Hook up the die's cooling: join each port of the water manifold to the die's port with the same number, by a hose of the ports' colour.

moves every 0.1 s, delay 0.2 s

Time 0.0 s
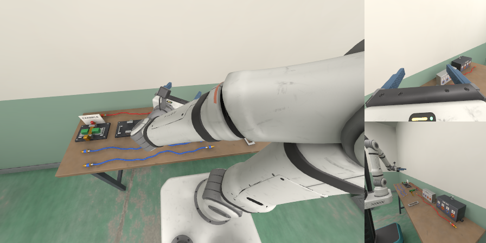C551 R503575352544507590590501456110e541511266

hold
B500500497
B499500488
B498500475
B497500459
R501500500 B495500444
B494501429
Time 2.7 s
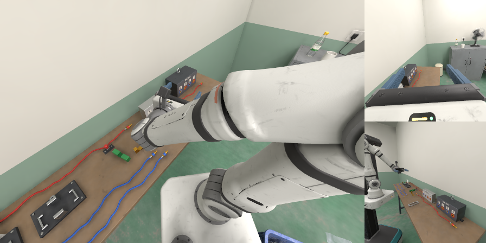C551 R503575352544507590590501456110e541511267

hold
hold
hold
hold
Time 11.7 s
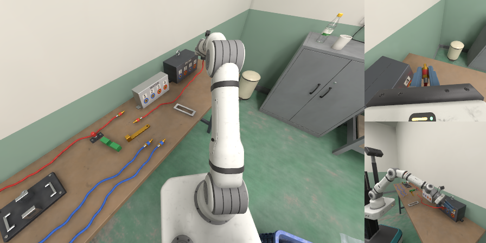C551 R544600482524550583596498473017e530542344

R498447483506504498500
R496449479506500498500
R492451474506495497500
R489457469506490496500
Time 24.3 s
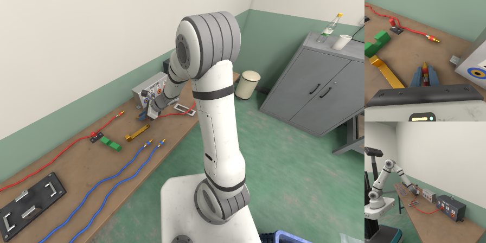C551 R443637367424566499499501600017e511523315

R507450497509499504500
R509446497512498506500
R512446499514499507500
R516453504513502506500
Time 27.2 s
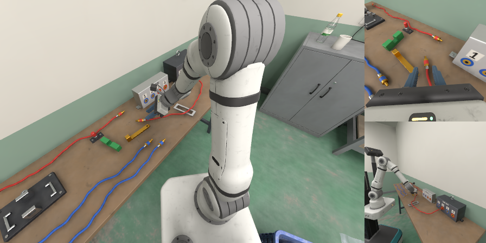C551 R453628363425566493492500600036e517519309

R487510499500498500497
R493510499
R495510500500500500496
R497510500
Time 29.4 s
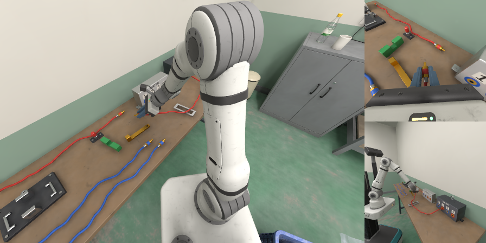C551 R446621364423564495487493599017e517518305

R518446510516501506500
R522450512515502506500
R533466515511505504500
R543485518506510501500
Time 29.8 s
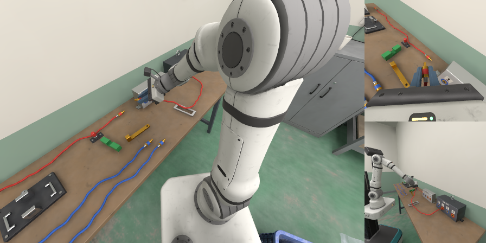C551 R454598368418557509490469595017e526513289

R545502521499514500500
R541514522495516499500
R532520524492517499500
R523520524491517500500
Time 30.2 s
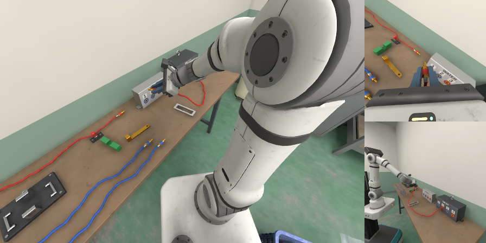C551 R472597376421556525507468594017e530512284

R514519525491517500500
R509519525490517501500
R505519524490517501500
R502518524491517501500
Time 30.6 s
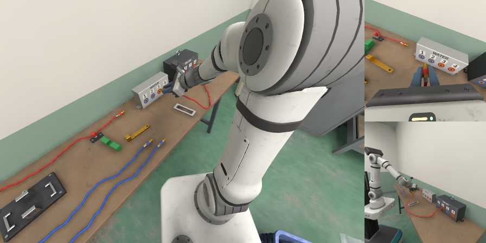C551 R479605387428560536531481593017e530513291

R500518525491517501500
R499519525491516502500
R498522522493514502500
R497524519495512501500
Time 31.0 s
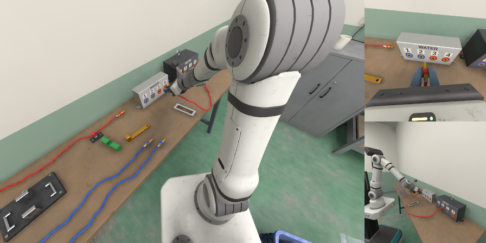C551 R480613397437564544553495584017e527515300

R495525514497507500500
R494524509499503500500
R494518505
R495510503
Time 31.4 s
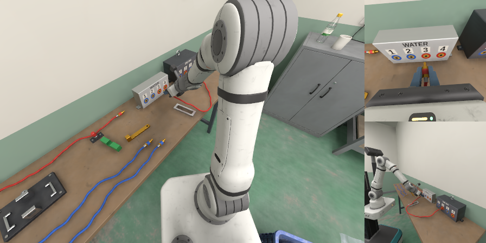C551 R478624404441565548563500578017e524519310

R497503502
hold
hold
hold
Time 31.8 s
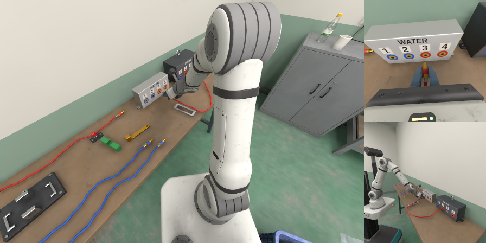C551 R477627405441565548563500578017e523520313

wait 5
R496503504
R492506509
R490507510499501500500
R491506508
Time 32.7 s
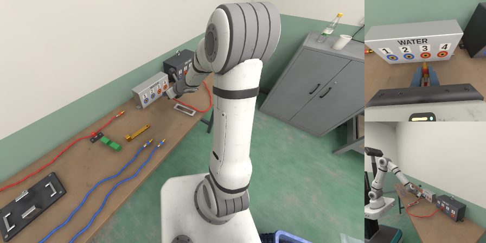C551 R475628407441565548563499578017e522521315

R493502506
R494501505
R495500505
R495500504
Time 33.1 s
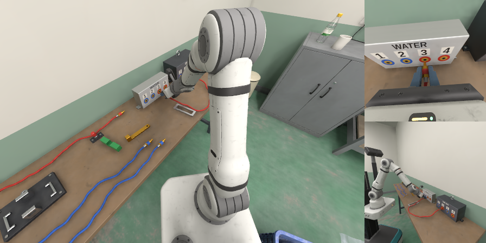C551 R472629409442566548564500577017e520523318

R495500504
R495500503
R496500503
hold
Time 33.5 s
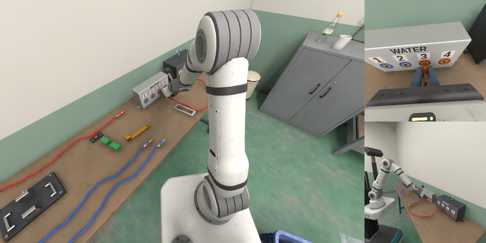C551 R470629411442566548564500577017e519524319

hold
hold
R495500503
R492501506
R490501507
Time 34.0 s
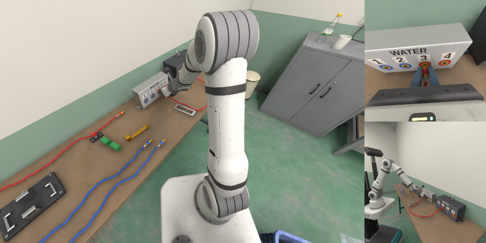C551 R470629412442566548564500577017e519524319

R488501508
hold
R491501506
hold
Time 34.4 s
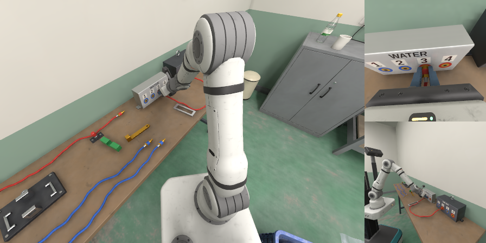C551 R468629413443566548564500577017e518525321

hold
R496501502
R501500499
R502500499
hold
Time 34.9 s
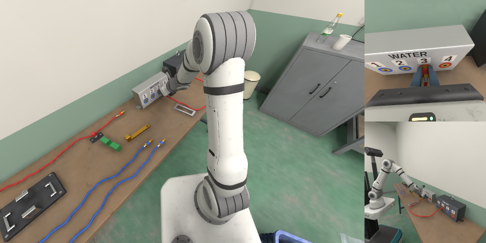C551 R469629412442566548564500577017e519524319

hold
R502500499500500500520
R501500499
hold
